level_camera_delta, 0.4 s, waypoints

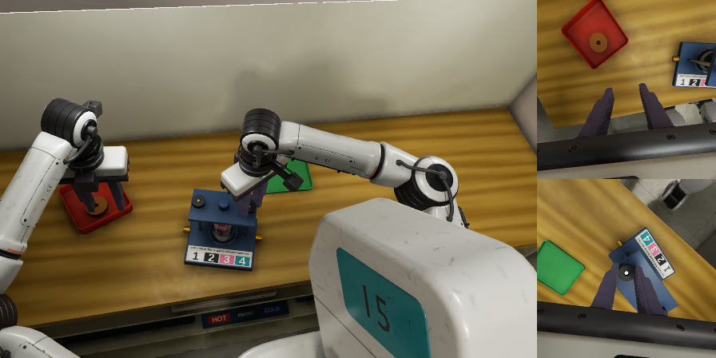R 48 817 438, 0 100 0, -76 0 -66, 27. L -244 792 412, 0 100 0, 99 0 12, 45. Camera 990, 9 85 53, 99 -11 0

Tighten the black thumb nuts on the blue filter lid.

R500500500500605500473 L500500500
